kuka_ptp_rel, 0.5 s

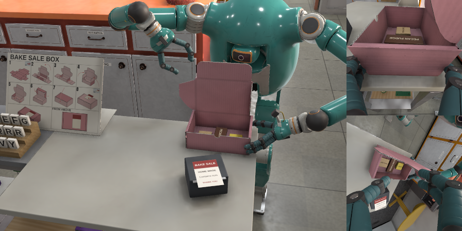R joints 90 83 -37 108 131 -87 -74, 431 -175 1036, -14 59 -80, -57 61 55, 51, tips 0 -35 145, 12 34 146, -12 33 146. L joints 58 71 -54 109 136 -32 10, 457 87 793, 10 -91 -41, -99 -11 0, 126, tips 0 81 142, 12 -79 143, -12 -78 144. Torso joints 388. Base. Camera 1535 233 1600, -77 -32 -55, -35 93 -5

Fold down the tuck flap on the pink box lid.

R: PTP_REL {A1 -3.20, A2 -5.32, A3 2.83, A4 -3.49, A5 6.80, A6 -1.17, A7 -18.50}
R: GRIP(56.6)
L: PTP_REL {A1 0.03, A2 0.07, A3 0.01, A4 0.09, A5 -0.01, A6 0.04, A7 0.05}
L: SET_thumb({thumb_x 0.0, thumb_y 1.2, thumb_z -0.1})
